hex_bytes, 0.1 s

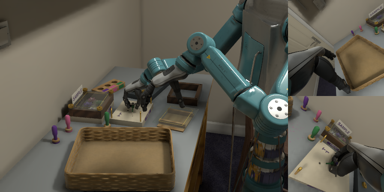R -53 709 1431, -1 100 3, -91 -2 41, 20, tips 15 29 124, 24 64 125, 6 64 125. L 58 491 993, 0 100 0, 100 0 7, 96, tips 15 12 123, 21 -106 124, 4 -106 125. Base. Camera 1547, 0 42 91, 100 1 0

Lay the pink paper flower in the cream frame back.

8088017F47C97C175FCAC800800800800800800800800800800800800800800800000800800800800800800800800800800800800
